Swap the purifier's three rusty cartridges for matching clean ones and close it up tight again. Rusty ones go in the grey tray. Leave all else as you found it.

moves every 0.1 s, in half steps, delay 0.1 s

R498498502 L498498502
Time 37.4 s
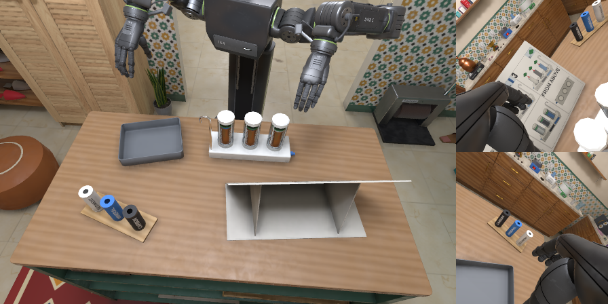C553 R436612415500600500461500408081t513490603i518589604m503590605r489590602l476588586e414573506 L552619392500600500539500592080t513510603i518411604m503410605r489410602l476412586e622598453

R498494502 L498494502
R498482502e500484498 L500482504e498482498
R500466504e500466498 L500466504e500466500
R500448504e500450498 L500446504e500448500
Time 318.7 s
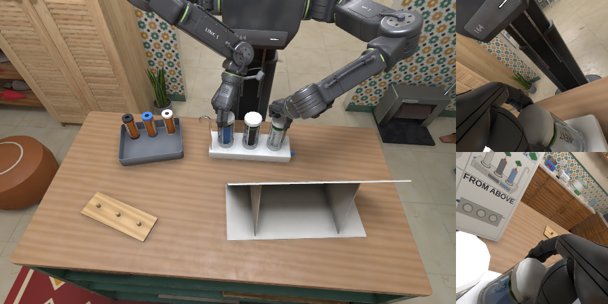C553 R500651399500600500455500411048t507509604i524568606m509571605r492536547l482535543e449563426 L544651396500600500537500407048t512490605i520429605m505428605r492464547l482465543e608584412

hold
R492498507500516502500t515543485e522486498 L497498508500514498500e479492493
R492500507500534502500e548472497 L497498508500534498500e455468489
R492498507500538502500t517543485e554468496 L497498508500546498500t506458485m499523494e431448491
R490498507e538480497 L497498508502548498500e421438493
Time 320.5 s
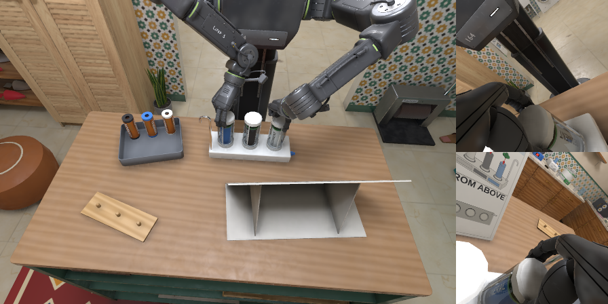C553 R500651399500600500443500418047t504510604i523567605m508571605r492536547l482535543e456558426 L544651396500600500538500408055t513494605i519426605m504427605r492464547l482465542e605577412

L496496504500374500500t500508499i500494500m501493500r500503503l501502504e617548540
L496496504500366500500t499505500i500497500m501496500r500501504l500501503
L496494504500364500500t499501500i501500500m501501500r500503504l501501505e592504554
L496496506500362502500t499498501i501503500m501503500r500500505
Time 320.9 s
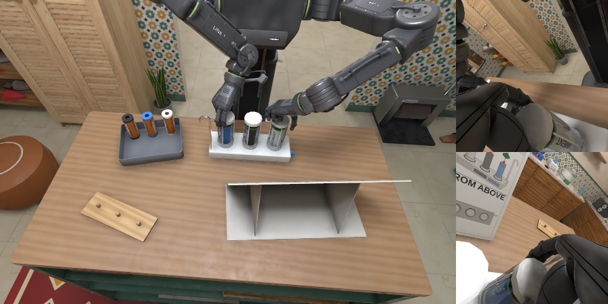C553 R500651399500600500443500418047t504510604i523568605m508572605r492536547l482535543e456558426 L544651396501600500590499456066t513500604i519421605m504421605r492466550l482467546e622581419

L492494507500366502500l501501503e535442544
L492494507500388504500t500498500i500502500e500416530
L490492507500416504500r500500502l500500501e461398517
L494494506500436504500l500500501e445400512
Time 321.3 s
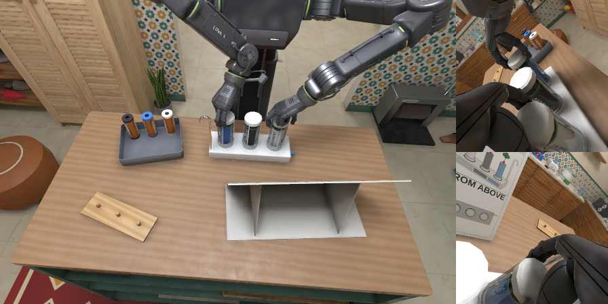C553 R500651399500600500443500418047t504510604i523568605m508572605r492536547l482535543e456558426 L544651396500600500598499521061t513498604i520424605m505423605r492466554l482467549e624569425

L497496508500446502500e462442507
L497498510500448500500e510508503
L495498508500436500500e550578495
L496498502498422500500e555610488
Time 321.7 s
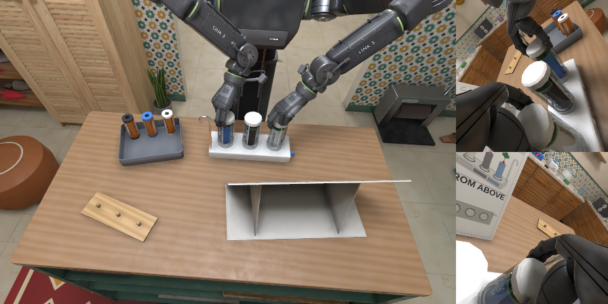C553 R500651399500600500443500418047t504510604i523568605m508571605r492536547l482535543e456558426 L544651397500600501587499550061t513497604i520424605m505423605r492466555l482467550e623566426

L498494498496432502500
L498494498496456502500
hold
hold
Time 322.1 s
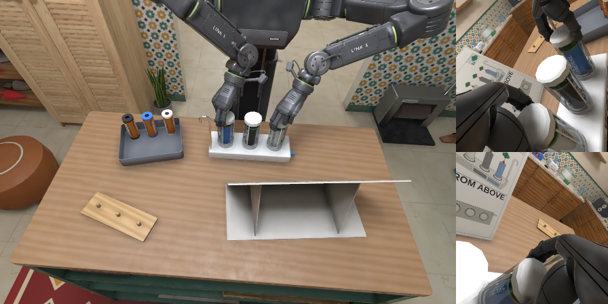C553 R500651399500600500443500418047t504510604i523568605m508571605r492536547l482535543e456558426 L544651396499600500568500573061t513497604i520424605m505424605r492466555l482467550e628576425

hold
L496498504
hold
hold
L494498504
L492498507
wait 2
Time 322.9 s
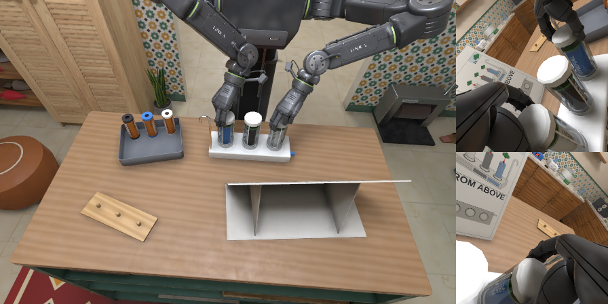C553 R500651399500600500443500418047t504510604i523568605m508571605r492536547l482535543e456558426 L543651397499600500568501574061t513497604i520424605m505424605r492466555l482467550e628577425

hold
Lt500497500i500502500m500502500
Lt500494500i500505500m500505500
hold
L496498504500502500500t500495500i500505500m500505500
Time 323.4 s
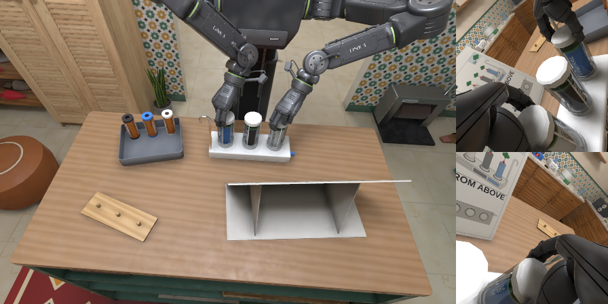C553 R500651399500600500443500418047t504510604i523568605m508571605r492536547l482535543e456558426 L543651397499600500568501574054t513494604i520427605m505427605r492466555l482467550e628577425

Lt499500500i500501500m500501500
L496498504500506500500t500484499i499507500m500507499r500500499l500500499
L496498504500528498500t502467494i499515499m500515497r500500497l500500498e508504505
L496498504500550498500t504456486i498522496m500521494l501500498e517512509
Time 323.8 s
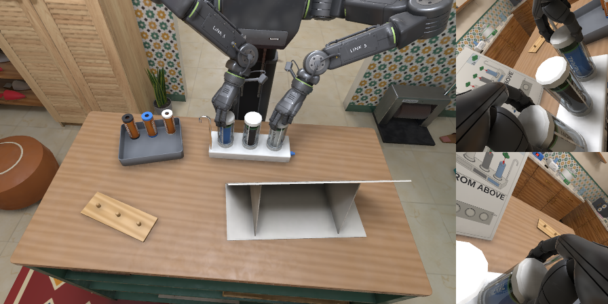C553 R500651399500600500443500418047t504510604i523568605m508571605r492536547l482535543e456558426 L543651397499600501571500570050t513492604i520429605m505428605r492466554l482467549e628577425

L496498504500562500500m500521494l501500498e515514509
L494498502498558502500t503457485i498524496m500523494r500500498l501499498e510516505
L494496502498540502500r500500498
Lt501457485r500500498l500500498
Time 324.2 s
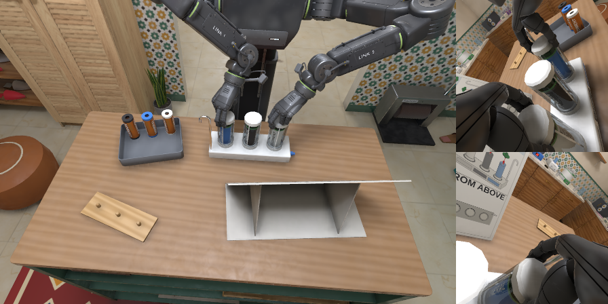C553 R500651399500600500443500418047t504510604i523568605m508571605r492536547l482535543e456558426 L543651397499600501589500545049t516491605i519430605m505430605r492466551l483467547e630579426

Lt499456484m500521494r500500498l500500498
hold
Lt498456484r500500498l500500498
hold
L496498506500506500500
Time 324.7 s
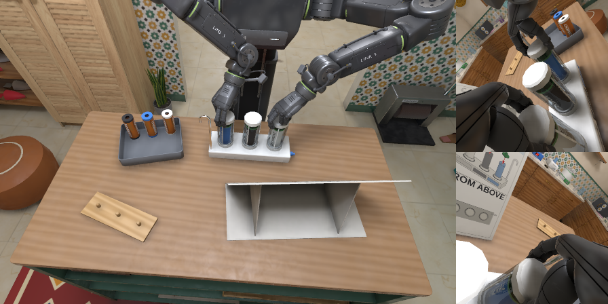C553 R500651399500600500443500418047t504510604i523568605m508571605r492536547l482535543e456558426 L543651396499600501591501542048t516491605i519430605m504430605r492466549l482467544e630579426

L496498506500520500500t497456484r500499499l500499499
L494498506500534500500
L494498506498530500500
hold
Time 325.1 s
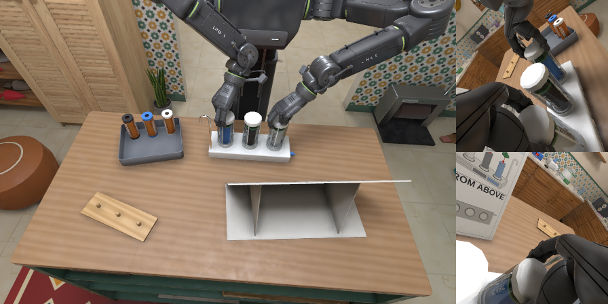C553 R500651399500600500443500418047t504510604i523568605m508571605r492536547l482535543e456558426 L543651397499600501595500532048t516491605i519430605m504430605r492466548l482466543e630579426

Lt497457484i500523495r499499499l500499500
L494498504500504500500
hold
Lt496456484i499522496r500499499
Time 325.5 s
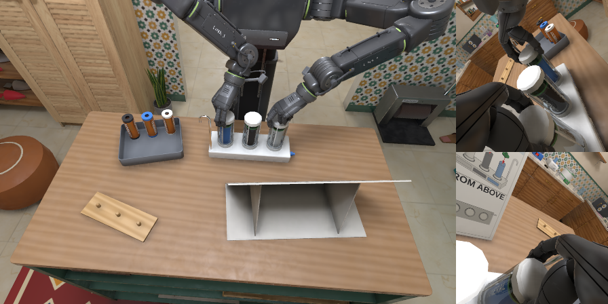C553 R500651399500600500443500418047t504510604i523568605m508571605r492536547l482535543e456558426 L543651397499600500596501528049t515491605i519430605m504430605r491465547l482465543e630579426

hold
hold
L496498504500512500500
L496498504500530500500
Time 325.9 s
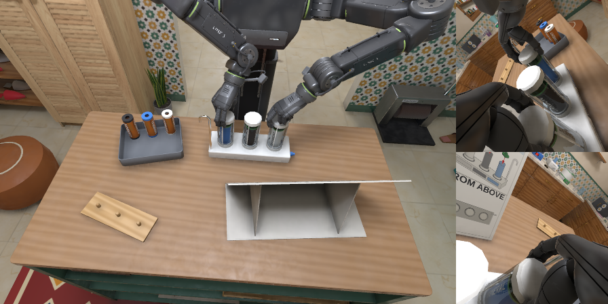C553 R500651399500600500443500418047t504510604i523568605m508571605r492536547l482535543e456558426 L543651397499600501596501528048t514491604i520430605m504430605r491464547l482465543e630579426

L496498504498534500500
L496496506498526500500
hold
L494498506500508500500t495456484m502521494
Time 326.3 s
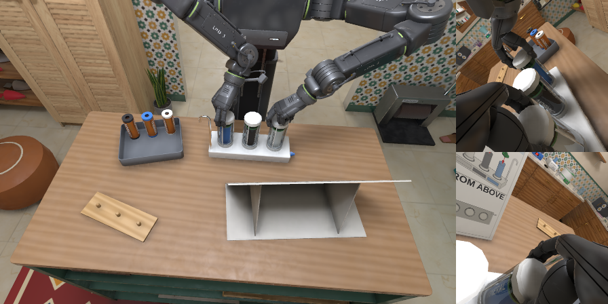C553 R500651399500600500443500418047t504509604i522568605m508571605r492536547l482535543e456558426 L543651396499600500599501514048t515491605i519430605m503430605r491464547l482465543e631582426

hold
hold
Lt493456484m503521494
L494498506500508500500
L494498506500524500500
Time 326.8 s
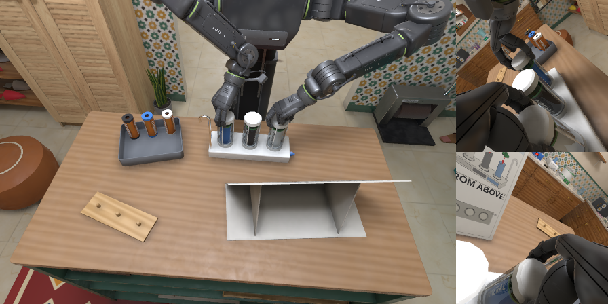C553 R500651399500600500443500418047t504509604i522568605m508571605r492536547l482535543e456558426 L543651396499600501599501513048t515491605i519430605m503430605r491464547l482465543e631582425

L495498508500536500500
L495498508500534500500
Lt489456484
hold
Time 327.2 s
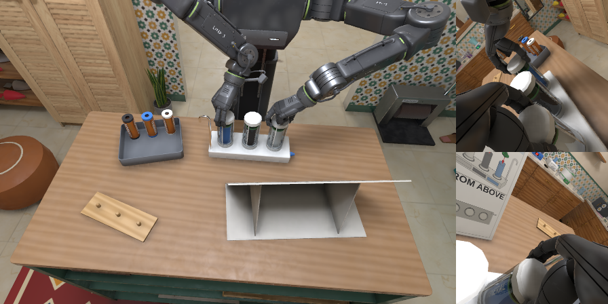C553 R500651399500600500443500418048t504509604i522567605m508571605r492536547l482535543e456558426 L543651396499600501600501501048t518491604i519431605m503430605r491464547l482465543e630585424

hold
L496498506
hold
L496498506500516498500
L496498506498532498500
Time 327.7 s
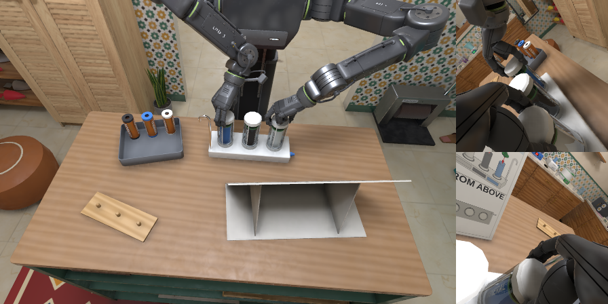C553 R500651399500600500443500418048t504509604i522568605m508571605r492536547l482535543e456558426 L543651397499600501600501499047t518491605i519431605m504430605r491464547l482465543e630586424

L496498506500536500500
hold
hold
hold
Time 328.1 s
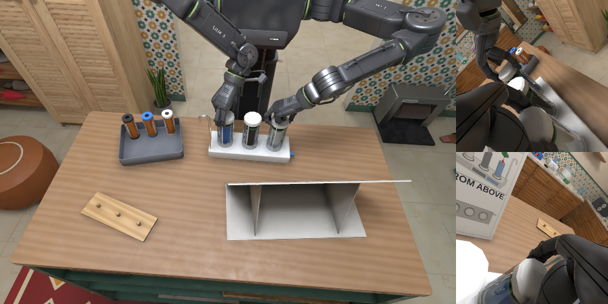C553 R500651399500600500443500418048t504509604i522568605m507571605r492536547l482535543e456558426 L543651397499600501599501486047t520490605i518431605m503430605r491464547l482465543e629588423

hold
R492498505500506500500t521544485i495477494 Lt488458485i501521496
R492498505500498500500t512522498i497489499m498488498e508488503 L496498504498498500500t493478496i501510499m501510498
R492498505500488500500t500499500i500501500m500500501e513478511 L496498504498488498500t500501500i499500500m500500501
R492498505500482502500m500501500e509476511 L496496506500482500500i499499500m500499500e502484504
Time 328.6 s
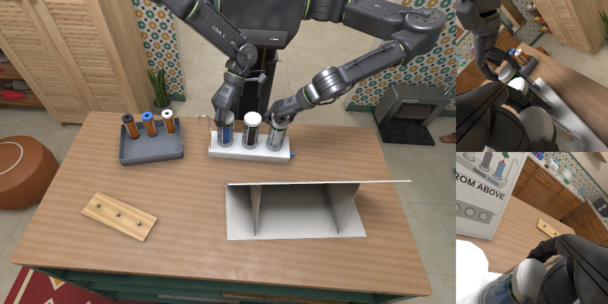C553 R500651399501600500445500417049t504508604i522568605m507571605r492536547l482535543e456556427 L543651397499600501599501487047t521490604i519431605m503430605r491464547l482465543e630587424

R494494504500482502500t500499500i500502500m500502500 L496492506500480500500t499501500i500498500m500498500
R496478504t499499500i499501500m500502500 L498480504t499501500i500498500m500498500
R496458502500494500500t499498499i499502500m500503500 L498460502t500502500i500496500m500497500
R498426502t503491499i498508500m499508500r500499503l500499501 L502430502500498500500t497509499i501491500m501492500r500500501l500500502
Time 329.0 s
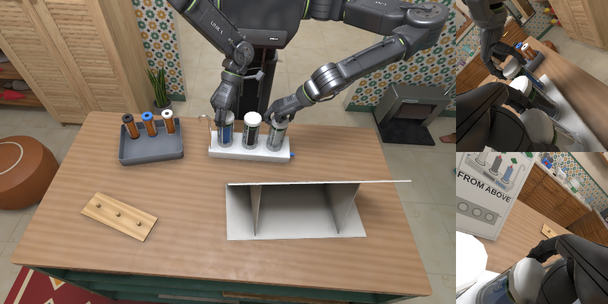C553 R499649400500600500452500412054t504505604i523571605m508574606r492536547l482535543e456553430 L543649397499600501600501497053t520494605i518428605m503428606r491464547l482465543e630584425

R494400502500498500500t506489500i498514500m499513500l501498504e468446558 L508404501t494514499i501486500m502487500r500502505l501502504
R480386503t507491501m498512500r500498506l500499503e455444573 L520390501500498500500t494510499i501491500r500501504l500501503
R466392504500498500500t505496501i499505500m499506500l501498503e443452578 L532394500t495504500m501495499r500502506l501502504
R460422505t503500501i499499500m499500500r500500503l500499504e442474562 L536420501500498498500i501502500m501501500l500501503
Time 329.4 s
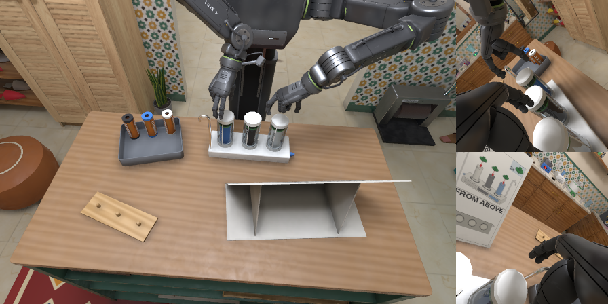C553 R498633400500600500453500412078t510495604i521585605m506587606r492534552l482534546e448544441 L545634397499600500600501498077t515506604i519416606m505416606r492465551l482466546e634579429

R460454505500496500500m499497500r500500502e453490543 L532448500t498499501r500501504l501501503
Rm499496499r500500502e471500522 L522474498
R484494503 Ll500500501
Lt500499500
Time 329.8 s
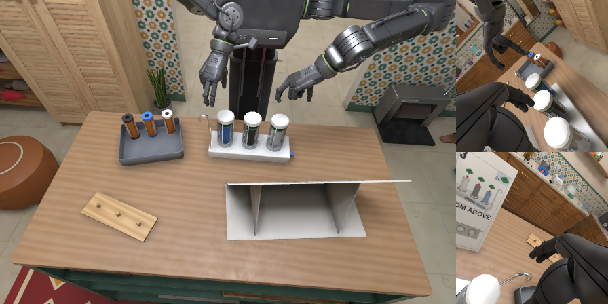C553 R492626400500600500455500411075t512496605i520583606m505584605r492534555l482532549e442543446 L550626397500600500600500499075t513505605i520417606m505417606r492467555l482467550e636578432

R498498502 L500498504500498500500
hold
hold
L500500502
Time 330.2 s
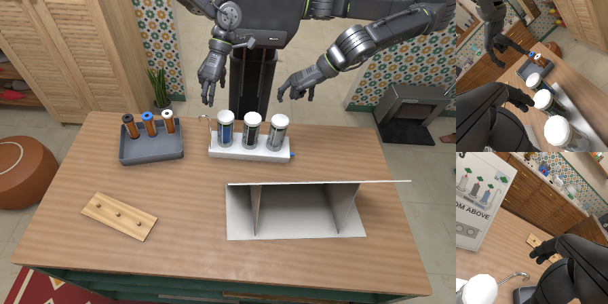C553 R492625400500600500455500411075t512496605i520583606m505583605r492534555l482532550e442543447 L550625397500600501600500500074t513504605i520417606m505417606r492467555l482467550e636578433

hold
hold
hold
hold
